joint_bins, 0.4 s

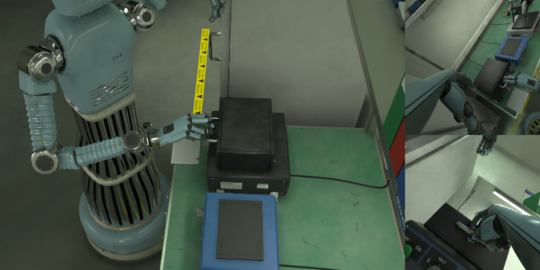R joints 18 24 -50 112 -36 -5 61, 426 156 958, 43 62 -65, 37 53 76, 0, tips 17 87 123, 25 103 127, 6 97 126, -9 62 64, -21 61 56. L joints 26 126 35 112 130 -107 63, 271 259 1332, -40 -15 -91, -85 -31 42, 108, tips 16 -23 126, 25 -155 127, 6 -155 127, -11 -156 122, -28 -156 103. Torso joints 413. Camera 1214 -524 2115, -51 43 -75, 66 75 -2

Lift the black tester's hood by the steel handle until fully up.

148 138 116 139 142 102 132 0 128 128 128 128 127 127 128 127 128 128 128 126 127 128 126 128 128 128 128 128 128 128 255 128 128 128 128 128 128 128 128 128 128 128 128 128 128 128 128
